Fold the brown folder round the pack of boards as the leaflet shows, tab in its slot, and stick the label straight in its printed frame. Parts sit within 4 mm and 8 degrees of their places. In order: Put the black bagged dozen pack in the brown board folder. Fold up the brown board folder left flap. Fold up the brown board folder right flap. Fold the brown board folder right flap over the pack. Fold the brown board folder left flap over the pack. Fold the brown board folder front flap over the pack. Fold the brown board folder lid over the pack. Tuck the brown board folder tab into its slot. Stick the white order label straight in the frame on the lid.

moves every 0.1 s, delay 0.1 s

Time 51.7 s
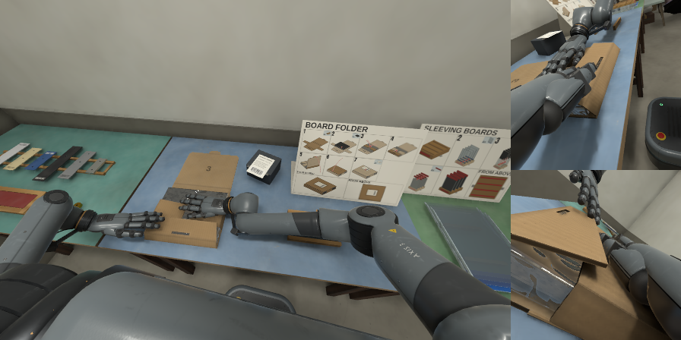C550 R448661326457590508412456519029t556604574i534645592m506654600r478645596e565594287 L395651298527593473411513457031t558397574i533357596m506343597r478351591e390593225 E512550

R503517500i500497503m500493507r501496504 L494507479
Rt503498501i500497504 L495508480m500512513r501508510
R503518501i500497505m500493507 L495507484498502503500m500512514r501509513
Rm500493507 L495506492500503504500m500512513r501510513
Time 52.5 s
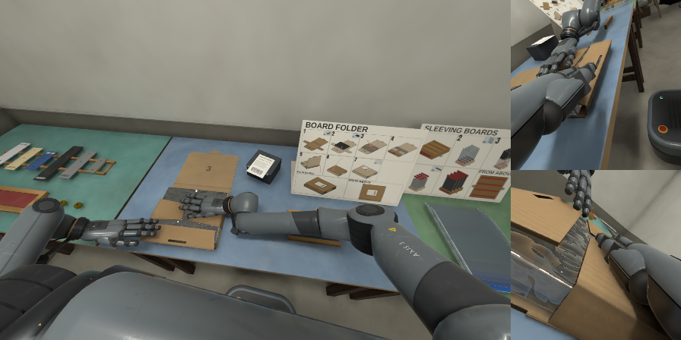C550 R448661327457590508412456519029t557603574i534644594m506653601r478645596e565593288 L394651295522596482408514463027t558397574i533357596m506349605r478358600e392591219 E512550

Ri499496506 L496507519515505506500m500509507r501506505
Ri499495506m500492509r501496505 L497506513509503504500m500508506r500501501
Ri499495506 L497504505503501502500m500506504
Rt503499500 L497504502r500497498
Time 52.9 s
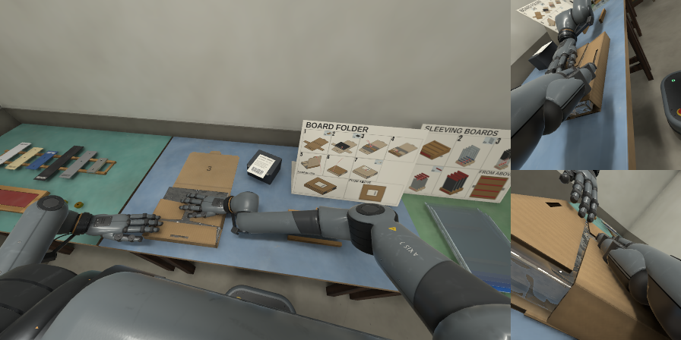C550 R449661327457590508412456518029t556603574i534644594m506653601r478644597e565593288 L394652302516599498405515472025t558397574i533357596m506355609r479363605e394594220 E512550

Ri499494507m500493508 Lm500504502r499494494
Lm500501501r499494493
Rt504498500 Lm500499500
Rt505498500i499493507m500494507 Lm500499500
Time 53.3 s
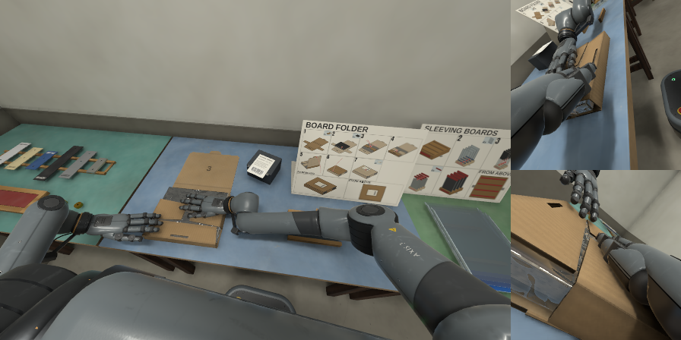C550 R449661327456590508412456519029t556604574i534644595m506653602r478644597e565594287 L393652302516599499405515472025t558397574i533357596m506353607r478357599e394594220 E512550

Rt505498500i499493508m500493507 L498503500m500500499r500499499
Rt506498500m500491508 Lm500499499
Rt504499500i499493508 Lm500499499
Rt505498500i499492508m500493507 Lm500499500
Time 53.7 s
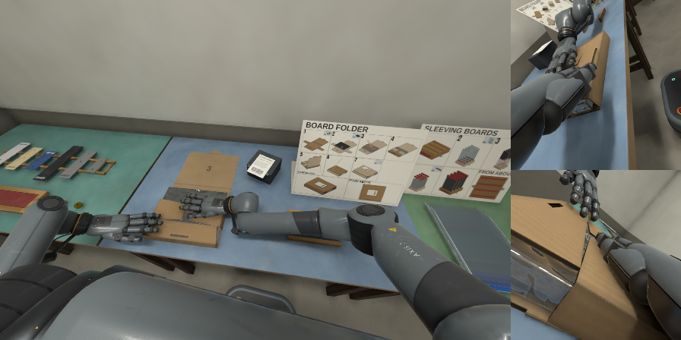C550 R449661327456589508412455518029t558603574i533644595m506653602r478644597e565594287 L393653302516599498405515471027t558397574i533357596m506350604r478356597e394594219 E512550

Ri499492509m500493507
Lm500499500
R504517500i499491509 Lm500498498
R504506500501500493500t503498501i499492509 L499503500500500501500
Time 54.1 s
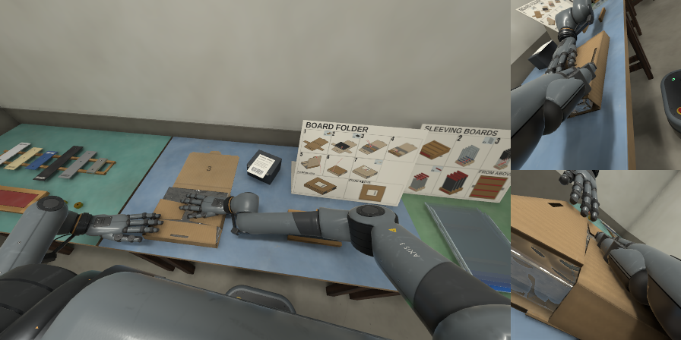C550 R449661327456589508412455518029t559603574i533644595m506653601r478644597e565594287 L393653302516599498405515471028t558397574i533357596m506347602r478356597e394594219 E512550

R505492500503500492500i499491509r501496504 L499505498501501501500m500499498
R504485497503500493500i499491509m500493507 L499507498501501501500m500501500
R502484493503500496500t501500500r500501499 L500508498501501502500m500502503
R498490482t498501500i499497503m500501500r500504496 L500507499501501502500m500502503
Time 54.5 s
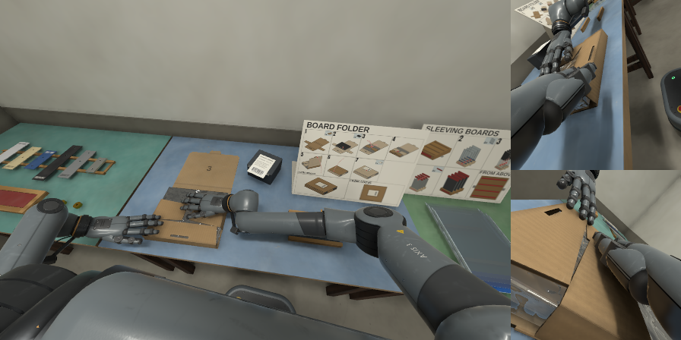C550 R451656325462592512410460517023t561601575i532636603m506646608r479640601e569594285 L393654300516599500405515472030t558397574i533357596m506344597r478355596e395594218 E512550

R495496470t497502499i501506495m500506495 Lm500503504
R492500463500500499500i501508493m500506493 L500504499i500502502m500504505
R492502463t498501500m500504495 L500504499i500502503m500505506r500501502
R495510474499500500500 Li500503503m500506507r500502502
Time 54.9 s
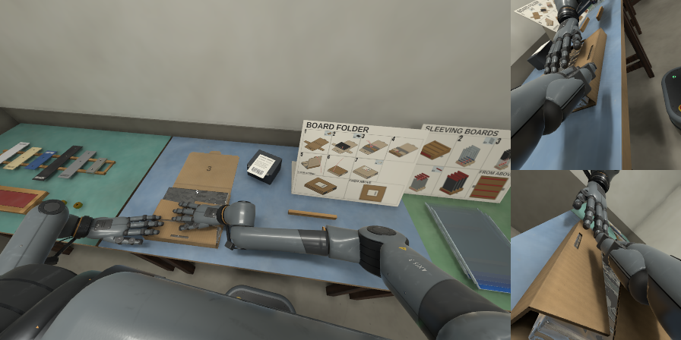C550 R448654313463592513410461517027t559603574i533642598m506651603r478644597e571602278 L393655301516599501405516472031t558397574i534356595m506344598r478355596e396595218 E512550

R498520490497500501500 L500503499r500502502
R500522498496500501500t501500500 L499496501501498501500i500502502m500506507r500502502
R501518500497500500500i500497503 L497486504502494500500i500502503m500506507
R502515500i500497503 L498474511503490498500i500501501e500495493
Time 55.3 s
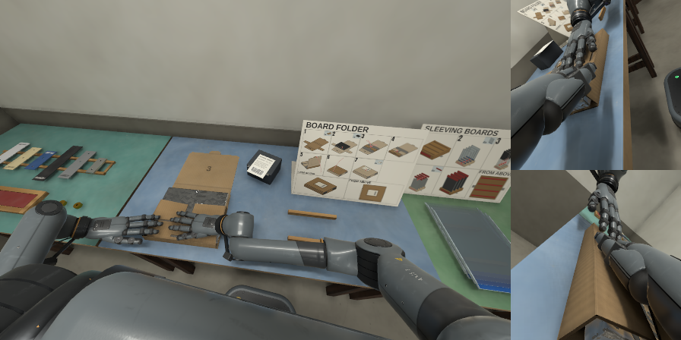C550 R446659308459591509411458518029t559603574i533644595m506653601r478645596e570607272 L393653301516599503406516470027t558397574i533358597m506349603r478356598e396595217 E512550

R502514501i499496504 L500467518503487497500i500500499m500498498r500499499
Rt500499500i500499500 L505468527501485499500m500497496
Ri499495504r500499501 L511473534500484500500m500497496
Ri500499500m500499502 L513475537500484500500i500499500
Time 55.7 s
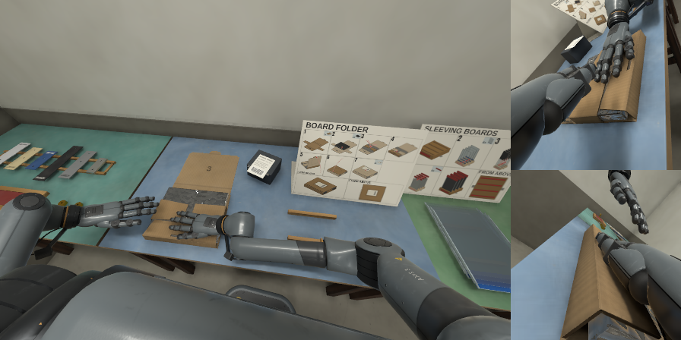C550 R446660308457590508412457519028t556604574i533644596m506653600r478645596e570607273 L395640311517598509415519452027t558397574i533358596m506349603r478356597e396593215 E512550

Rt501499501i499495504 L514474538499484501500
Rt504499501i500498500r500498502 L514474538499484501500
Ri499495503 L514476537500484501500
Rt503499501i500497501m500498502 L509484525500489500500
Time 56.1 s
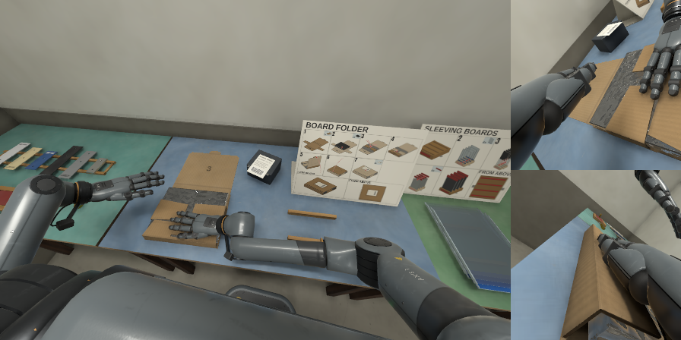C550 R446660308457590508412457519028t554605574i533644595m506654601r478645596e570607273 L401628327513598512429517431028t558397574i533357596m506347601r478356597e394594220 E512550

Rt506498501i500500498 L503495510
Ri500499501m500498501 L500500502501499500500
Rt506497500m500499501
Rt508497500i500498503m500498502r500498503
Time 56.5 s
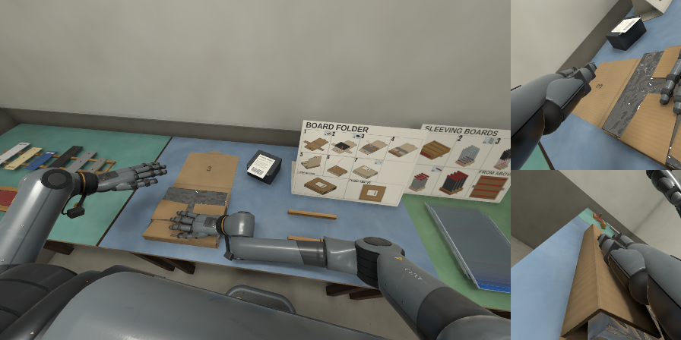C550 R446660308458590508412457519028t554604574i533643594m506654600r478645596e570607273 L403625331512598513434518427028t558397574i533357597m506347601r478356597e393594223 E512550

R503513500500501495500
Ri500498503m500498503r500497503
Rt509497501m500497503r500497503 L498502501
Rt509496501i500497504m500497504 L498502502
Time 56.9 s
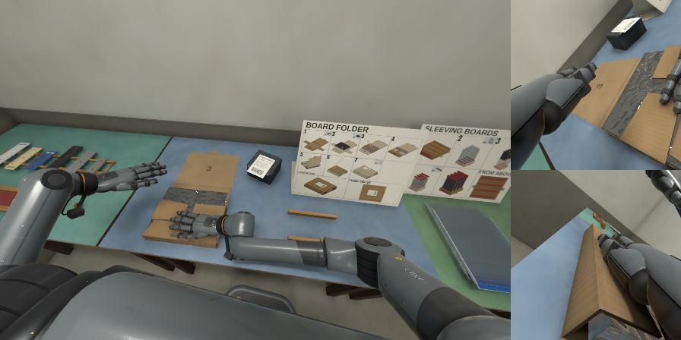C550 R446660308458590507412457519028t554605574i533643594m506654600r478645596e570607273 L403625331512598513434518427028t558397574i533357597m506347601r478356597e393594222 E512550

Rr500497504
Rt508496500i500497504m500497504r500496504 L499501501
Ri500499502m500497503
Rt508497500i500499502m500497503
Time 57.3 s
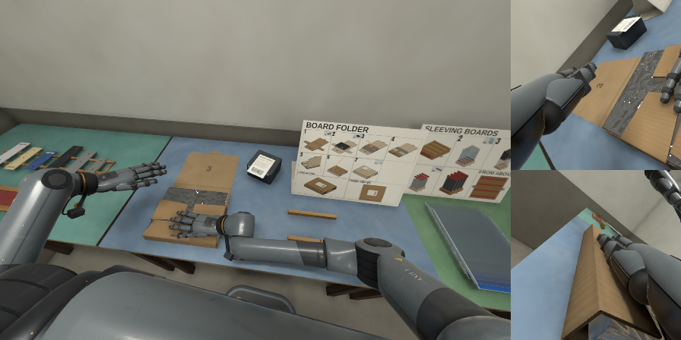C550 R446660308457590508412457519028t554604574i533643595m506654601r478645596e570607273 L403625331512598513434518427028t558397574i533357597m506347601r478356597e393594223 E512550

Rt512495500i500498503r500496504
Rt508497500i499496505r501496505
Rt510496500 Lt505502501i500502502m500502502
Rt511495500m500497504 Lt520521513i499511511m500523518r501511510
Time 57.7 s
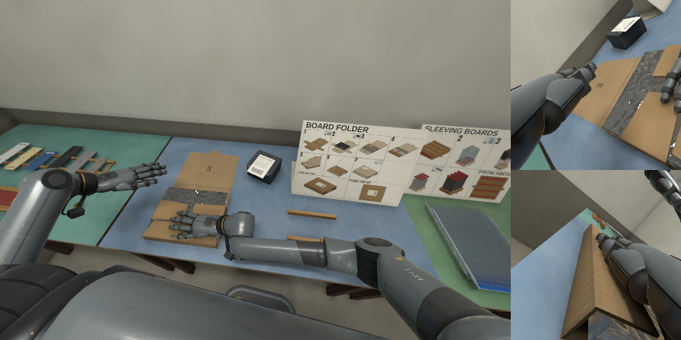C550 R446660308457590507412457519028t556604574i533643596m506653601r478644596e570607273 L403625331512598513434518427028t558397574i533357597m506347601r478356597e393594223 E512550

Lt520550532i498522520m500575519r505549523
Rt511495500 Lt495577544i497529521m500600484r508590503
Ri499496505m500498502 Lt451589537i497521514m500576455r507586464
Rt511495500 Lt446567518i498516508m500531457r503549449
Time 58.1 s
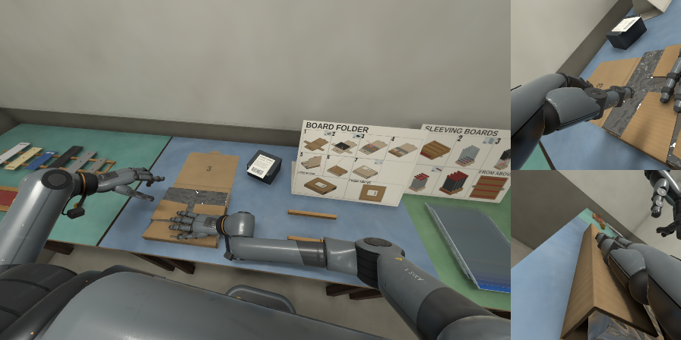C550 R446660308457590508412457519028t557603574i533643596m506653601r478644597e570607273 L403625331512598513434518427029t572459614i530385619m506442607r485432613e393594223 E512550

Lt458535503
Rm500496503 Lt482516497m500501494
Lt491503499r500500496
Rm500497504 L504504512498498501500t496494500i500506501
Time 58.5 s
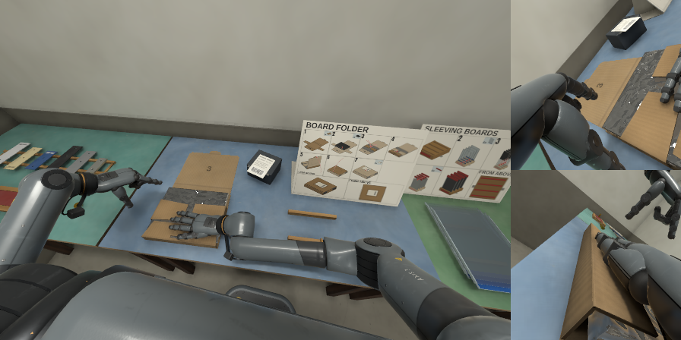C550 R446660308457590508412457519028t558603574i533643596m506653601r478644597e570607273 L403625331512598513434518427068t520510623i529395624m506456575r487460568e393594223 E512550

R503514500m500498503 L510508528496494501500t498489500i499511501
Rm500497504 L514510538496491502500t499489499i499512501
L516511541496490502500t500490494i499512495
Ri499496504 L516511541496490502500t500487486i499512490
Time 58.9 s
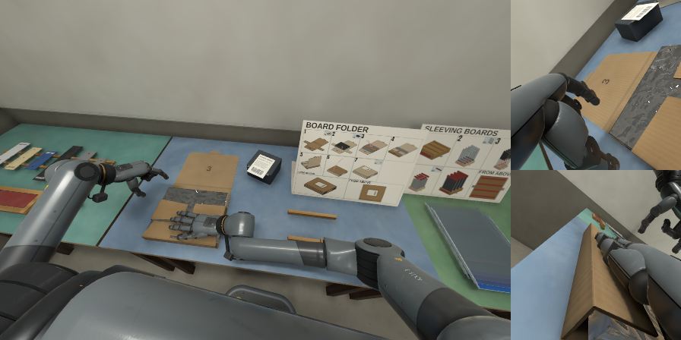C550 R446660308457590508412456519029t558603574i533643596m506653601r478644597e570607273 L407629343508599509442512420050t517498623i528407625m506456575r487460567e391595231 E512550

L516511540496490502500t500488486i499512485
L516511540496490502500t500494494i500506495
L516511540496490502500t500496500i500505499m500500499r500500499
L516512541496490502500t500499498i500501497m500500501r500501500
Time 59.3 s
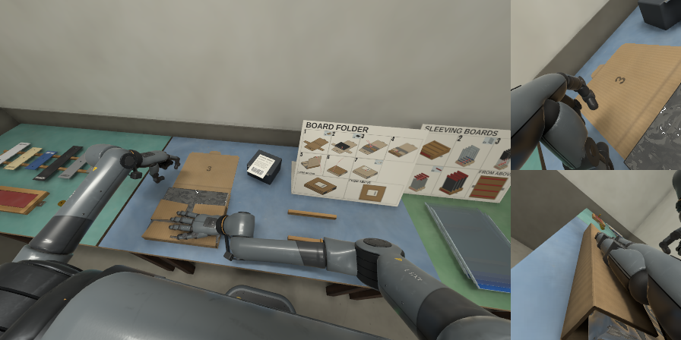C550 R446660308457590508412456519028t558603574i533643596m506653601r478644597e570607273 L414633361505600503454505411030t517485610i527421613m506456575r487460567e390597249 E512550

R503515500 L516512541496490503500t500499500i500501499m500500499r500501500
Ri499496504m500496504 L516511541496490503500t500493498i499506498m500500497r500500498
L516511540496490502500t500500498i500500498m500499500r500499500
L516512540496490502500t500500499i500500499m500500501
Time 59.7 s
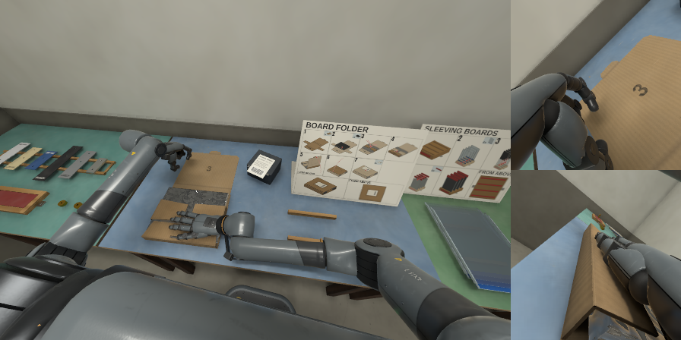C550 R446660308457590508412456519028t558603574i533643596m506653601r478644597e570607273 L421638378501600497469497405023t518480609i526426611m506456573r487460565e395600268 E512550

Ri499495505 L516512540496491502500t500503499i500498499m500500502
R502515500 L516512538496491502500r500500501
L514512535497492502500i500500499
Ri499494506 L511513530498494502500
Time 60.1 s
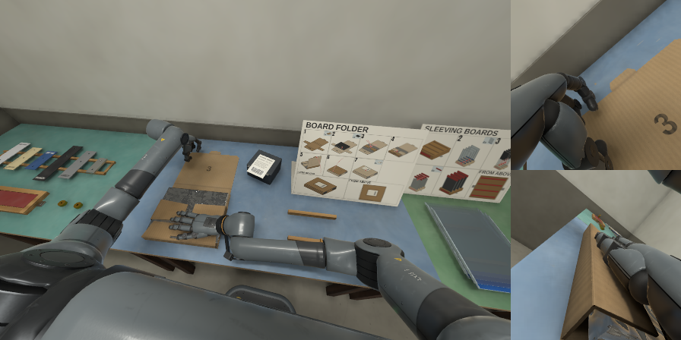C550 R446660308456590508412456519028t558603574i533642596m506653601r478644597e569607273 L427642395499599490483490402026t517483608i527424610m506456575r487459567e406599286 E512550

L507515524498496501500
L504516518
L502516512
Ri499494506 L501516508
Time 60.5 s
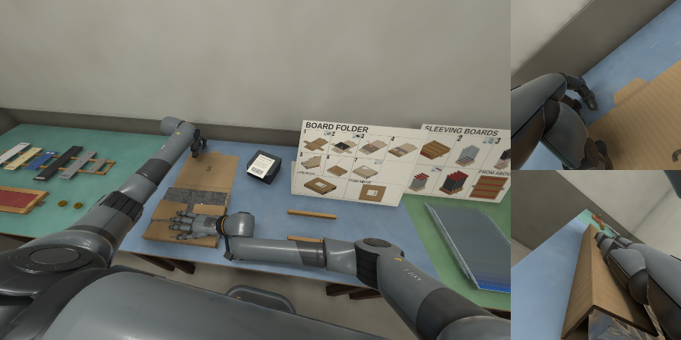C550 R445660308456590508412456519028t558603574i533642596m506653601r478644597e569607273 L430648404499599487487487402026t517483608i527424609m506456575r487459567e415597297 E512550

L500514505
Rt509496500i499494507 L500512503
L499512501
Rm500497504 L499509501
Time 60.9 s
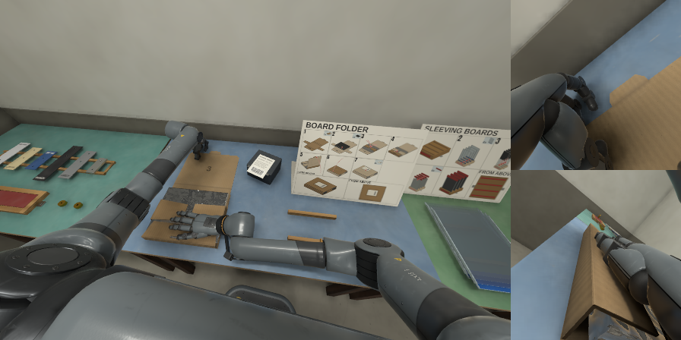C550 R446660308456590508412456519028t558603574i533642596m506653601r478644597e569607273 L430654406499599488487488402026t517483608i527424609m506456575r487459567e419597300 E512550

Ri499495505 L499506500500499500500
Li500498501
hold
Ri499495506r500497504
L498504499i500497502
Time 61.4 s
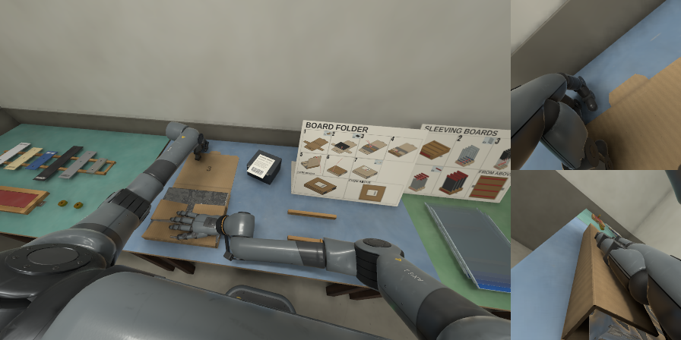C550 R446660308456590508412456519028t558603574i533642596m506653602r478644597e569607273 L431654407499599489488489401026t517483608i527425608m506456575r487459567e419598300 E512550

Rm500497503 L497502497
Rt508496500r501496505 L497502495
L497503494i500498501
Rr501497504 L497503494
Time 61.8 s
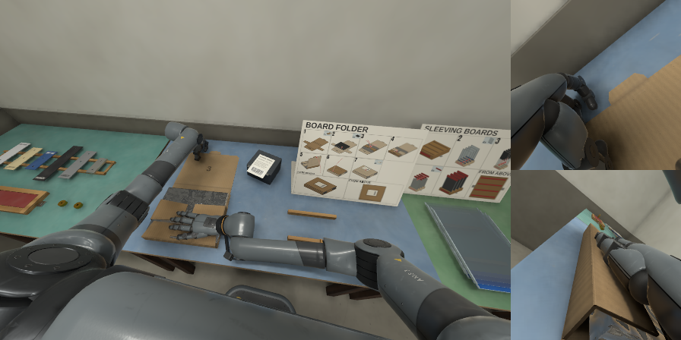C550 R446660308456590508412456519028t558603574i533643597m506653601r478644597e569607273 L430654405499599489488489401027t517483608i527423609m506456575r487459567e418598298 E512550

Rr501493507 L498503494i500500501
Rr500497503 L498503494i500501500
R503515500500500493500t506498500r501493506 L498504494
Rr500498502 L498504494i500502500
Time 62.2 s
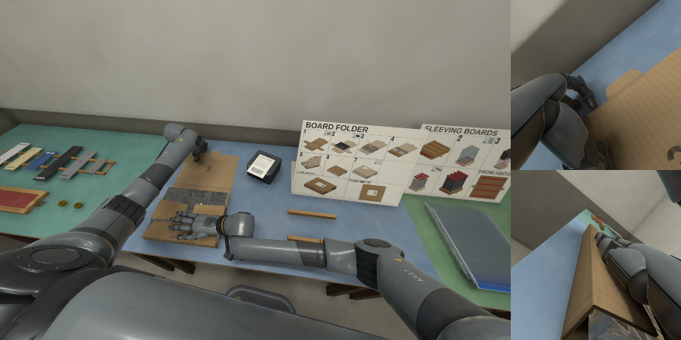C550 R446660308456590508412456519028t558603574i533642597m506652602r478643598e569607272 L430654403499599489488489401028t517483608i527422610m506456575r487459567e416599296 E512550

Rt507497500r500498501 L498504493
R499501501500500500500r500498501 L499502502499500500500i500505500
Rt506497500i499495505r500498500 L499504504i499508499
Rt506497500m500500501 L499503501
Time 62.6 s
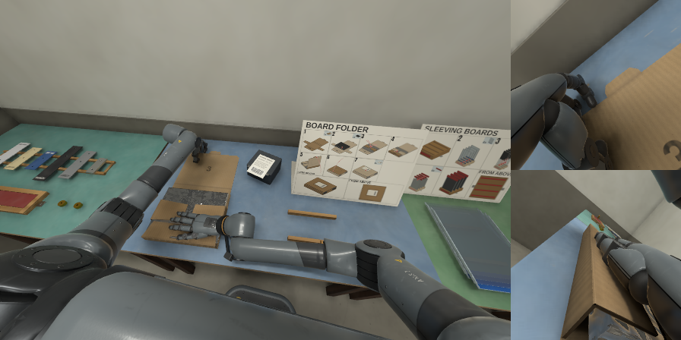C550 R446659308455589509413454518028t561602574i533642598m506651603r478642600e570608272 L430653402499599489488489401029t517483608i527420610m506456575r487459567e416600295 E512550

Rt501500500i500497503m500502498 Li500504499
Rt498501500i500498502m500502498r500498499
Rt498501500m500502497r500499499 Li500504499
Rt497501500i500499502m500502498r500501499
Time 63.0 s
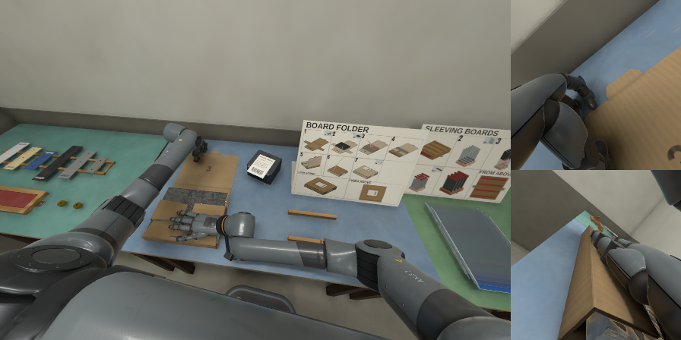C550 R446659308455589509413454518029t564601574i533641598m506651604r478641598e570608272 L430654402499599489488489401027t517483608i527423609m506456575r487459567e417599295 E512550

Rt495502500i500499502m500502498
R501509500500500496500t495502500i500498502m500502497r500502499 L499503498i500504500
R503520499499500493500t494502500i500498502m500503496r500500501
R504524499499500493500t498501500m500501499r500500501 L499502496
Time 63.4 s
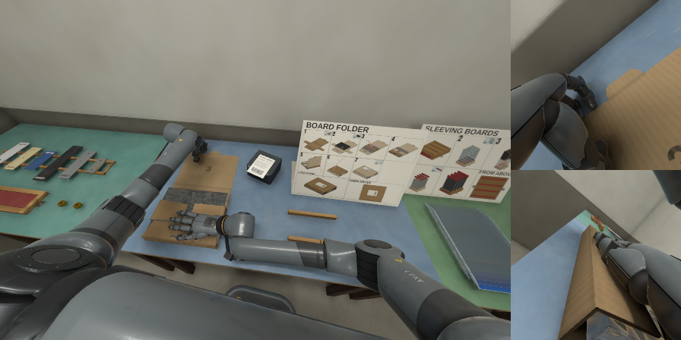C550 R445660308456589509413455518029t560603574i533642597m506653602r478643597e569608272 L430654402499599489488489401027t517483608i527424609m506456575r487459567e416599295 E512550

Rt497501501i500498502m500501499 L499501493
Rt498501501m500500499r500498504 L499498492501500500500i500506499
Rt500499501i500497503m500499500r501497505 L498494493503500499500i499508498
R504521500501500492500t501499501i500496503m500498501r500498503 L498488493505501499500i499511497
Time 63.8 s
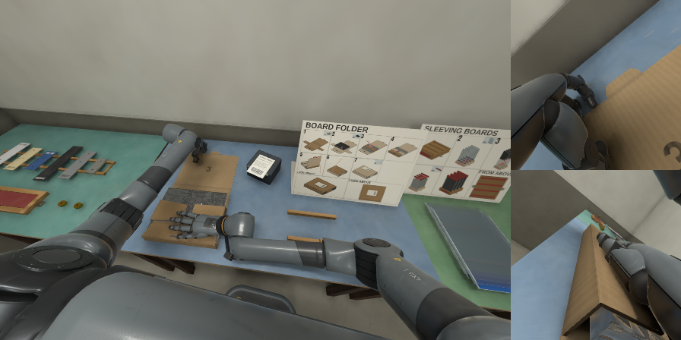C550 R445661308455589507413455519028t556605573i533644595m506655600r478645595e569607272 L430653401498600490489490401029t517483608i527419611m506456575r487459567e415600293 E512550

Ri500497502m500499500 L498484492507501499500i499512496
R504521500t505497501i500496503m500499500r500498503 L498482491509501498500i499514496
Rt501499501i500497502m500499500r500497503 L497481490510501498500i499515495
Rt502498501i500497502m500499499r500498503 L497480489510500499500i499516495
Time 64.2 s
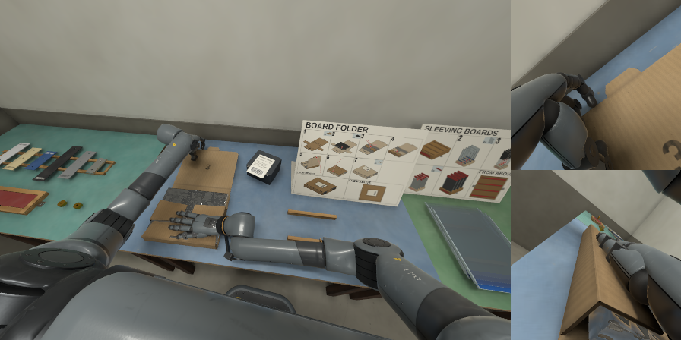C550 R445660308455589507413455519028t556604574i533644596m506654601r478645596e569607273 L430645400500600502489502401030t517483608i527418611m506456575r487459567e410602287 E512550

Rt503498501i500498500m500499499r501497503 L496479487511500499500i499516494
Rm500500498r500498503 L495479484512501498500i499517494
Rt503499501i500500498m500500497r500499502 L495479482512501498500i499517494
Ri500500498m500499498 L495481479513500498500i499518494
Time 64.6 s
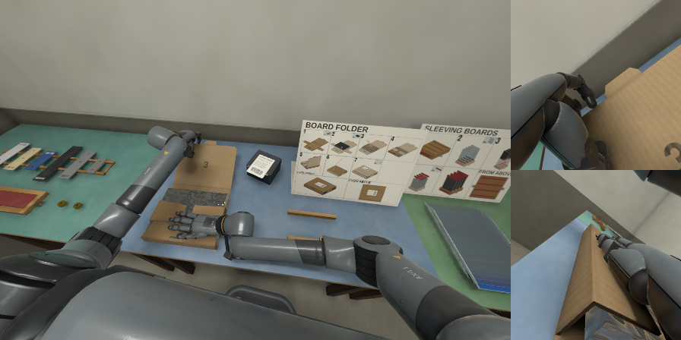C550 R445660308456590506412456518028t555604574i533644595m506654599r478646595e569606274 L429634396502598521489521403029t517483608i527419609m506456575r487459567e406605276 E512550

Rt504498501i500501497m500497502r501496504 L494482476514500498500
Rt506497501i500498503m500498503 L494483473515500498500i499519494
Ri500501500m500499503r501496505 L493485471515500498500
R504521501t507496501i500501501m500499503r501496504 L493493478510500499500i499519494
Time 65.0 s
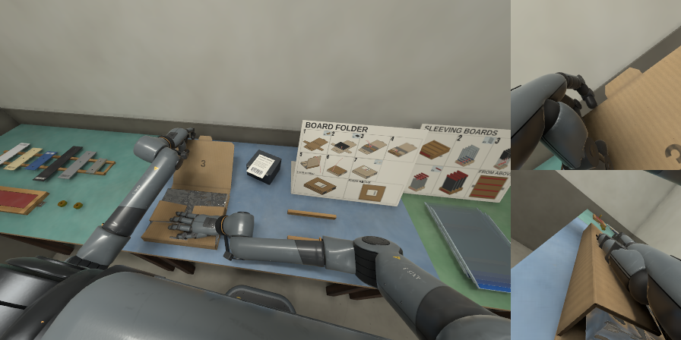C550 R445660308456590506412456519028t555604574i534644592m506653598r478646595e568607274 L429622389505590543490543410028t517483608i527421609m506456575r487459567e404610261 E512550

R504520501t507496501i500498503m500499503r501495505 L495504492
R504518501i500498504r501496503 L497517508494501501500
R504516500t507496501m500498503r501495504 L499528522485501502500i499515494
R504515500t509496501m500498503r501496502 L501533529481500502500
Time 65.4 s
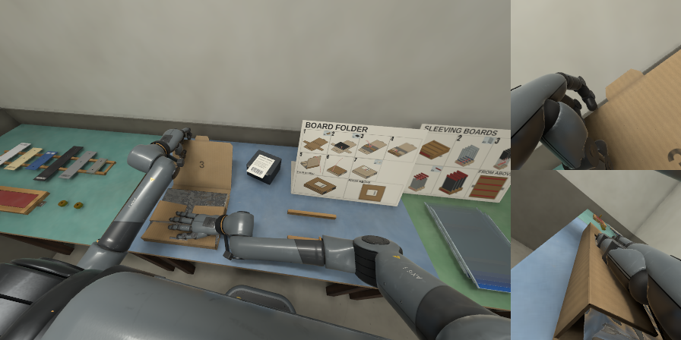C550 R445660308457590507412456519029t556603574i533644595m506654600r478645596e568606274 L428619386506586550490550414026t517483608i527425608m506456575r487459567e405611256 E512550

Rt506497500i500499500m500498503r501496503 L502531529481500503500
R504515501t507497500i500500499r500498501 L508519523484501503500i499513496
Rt506497500i500499501m500497504r501496502 L517502516488501502500i499509497
Rt507497500i500498502m500497503 L528486509492500501500i500503500
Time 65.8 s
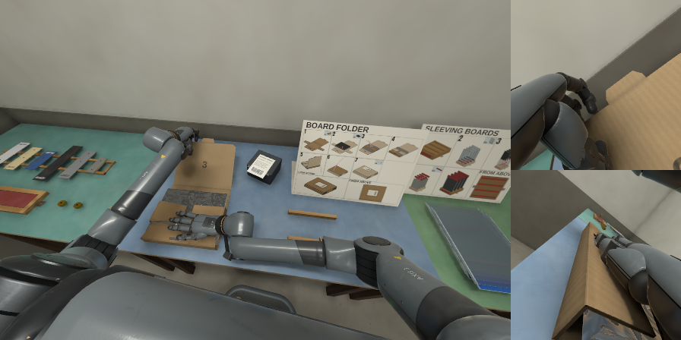C550 R445660307457590507412457519030t558602574i534644594m506654600r478645595e569606273 L431630397503597526489526404022t517483608i526434605m506456575r487459567e406605275 E512550

Rt500500501m500496504 L537473506495500501500i501492504
Rt504498501i500498503 L530477503i501488505
R504514500t502499501i500498503m500496505r501497504 L513490501i501489503
Rt500499500 L501499501499500500500
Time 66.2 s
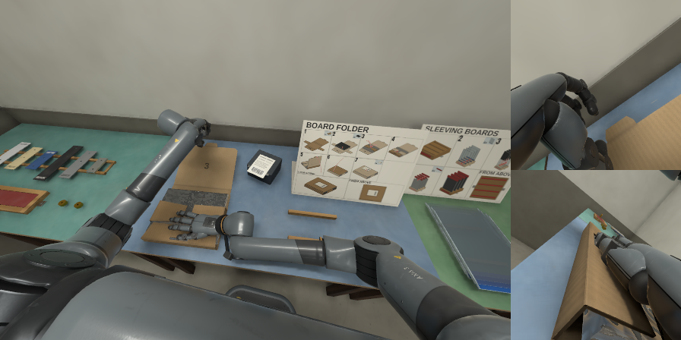C550 R445660308457590507412457519030t558603574i533644595m506654600r478644595e569607274 L444622400502598518488518402023t517483608i526431608m506456575r487459567e410603286 E512550

Rt499500500i500497504r501497505 Li500497500
Rt499500500 L499501501
Rt501500501 Lt500501501i500498502m500500501
Rt496501501i500496504r501496505 L498501500t500505508i501491510m500499513r500501505
